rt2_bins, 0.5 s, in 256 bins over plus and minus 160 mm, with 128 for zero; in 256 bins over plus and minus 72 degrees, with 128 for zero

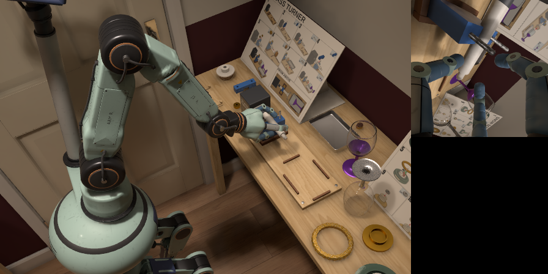R 486 -46 113, 82 3 -58, 58 0 82, 50, tips 0 -33 146, 28 16 146, -29 16 146. Base. Camera 30 -799 1101, 19 63 -75, 90 -42 -13

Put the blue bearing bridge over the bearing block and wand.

0 161 164 181 111 141 138 177 128 130 127 126 127 128 130 127 128 128 128 128
